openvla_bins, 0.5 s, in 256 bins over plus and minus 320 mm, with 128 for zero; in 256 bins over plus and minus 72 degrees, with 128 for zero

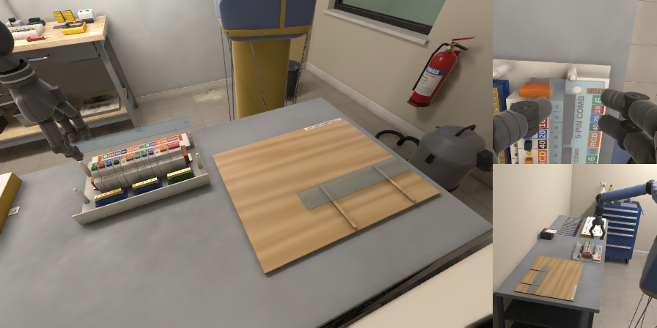R -445 -50 579, 6 66 74, -38 -67 63, 49, tips 0 -35 176, 15 36 178, -15 37 178. Base. Camera 1337, -3 -70 -71

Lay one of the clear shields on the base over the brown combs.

128 137 135 128 128 129 57 128 128 128 128 128 128 128 128 128 128 128 128
